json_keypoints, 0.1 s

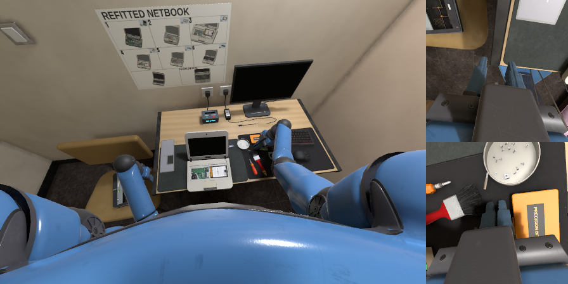R 519 -327 771, -8 48 -87, 100 6 -6, 8. L 330 325 856, 0 1 -100, -1 -100 -1, 34. Base. Head -5 60. Camera 96 -6 1614, 49 -4 -87, -8 -100 0
{"right": {"points": [528.6, -384.6, 875.4, 505.1, -327.6, 771.5, 533.0, -325.9, 769.9]}, "left": {"points": [330.3, 324.0, 975.5, 330.2, 297.6, 855.4, 330.7, 351.7, 855.7]}, "base": [0.0, 0.0, 0.000], "head": [-0.081, 1.052]}

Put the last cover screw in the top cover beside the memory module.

{"right": {"points": [529.3, -384.6, 875.2, 505.5, -327.8, 771.1, 534.6, -326.0, 769.6]}, "left": {"points": [330.3, 324.0, 975.4, 330.2, 297.6, 855.2, 330.7, 351.8, 855.5]}, "base": [0.1, 0.0, 0.000]}
